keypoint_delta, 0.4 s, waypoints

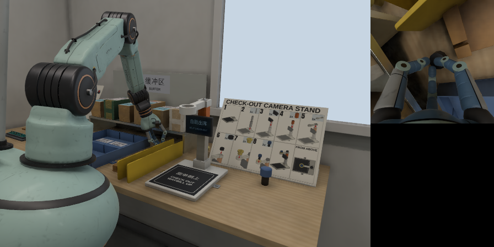R -115 381 1206, 38 92 9, -93 38 0, 11, tips 0 -14 147, 11 6 146, -12 7 146. Base. Camera 420, 1 23 97, 100 -3 0

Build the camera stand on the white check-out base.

R475501494505498500496502500t500501499i501502500m500501500 B500500500
